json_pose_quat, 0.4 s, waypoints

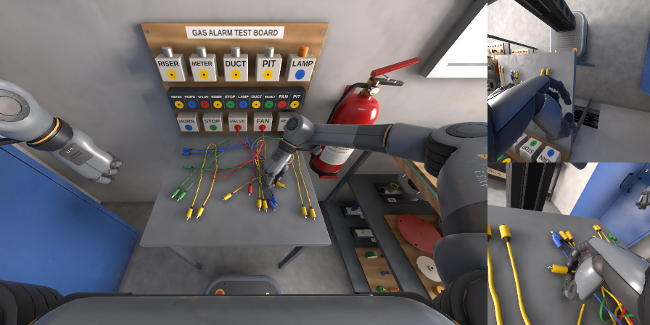R 466 -116 758, -13 -4 -99, -58 81 4, 5, tips 18 32 106, 25 62 109, 6 44 75, -13 40 67. L 406 372 945, 62 31 -73, 44 63 64, 6, tips 17 -30 107, 25 -62 109, 6 -44 75, -13 -40 67. Base. Head 0 50. Camera 126 1 1282, 65 0 -76, 0 -100 0
{"right": {"position": [0.466, -0.116, 0.758], "rotation": [0.068, 0.306, -0.950, -0.001], "gripper": 0.005, "thumb": [0.018, 0.032, 0.106], "index": [0.025, 0.062, 0.109], "middle": [0.006, 0.044, 0.075], "ring": [-0.013, 0.040, 0.067]}, "left": {"position": [0.406, 0.372, 0.945], "rotation": [0.251, 0.333, 0.867, 0.272], "gripper": 0.006, "thumb": [0.017, -0.030, 0.107], "index": [0.025, -0.062, 0.109], "middle": [0.006, -0.044, 0.075], "ring": [-0.013, -0.040, 0.067]}, "base": [0.000, 0.000, 0.000], "head": [-0.001, 0.869]}

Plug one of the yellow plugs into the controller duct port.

{"right": {"position": [0.465, -0.117, 0.755], "rotation": [0.070, 0.306, -0.949, -0.001], "gripper": 0.012, "thumb": [0.017, 0.028, 0.110], "index": [0.025, 0.062, 0.110]}, "left": {"position": [0.407, 0.371, 0.945], "thumb": [0.018, -0.029, 0.107], "middle": [0.006, -0.044, 0.074], "ring": [-0.013, -0.040, 0.066]}}
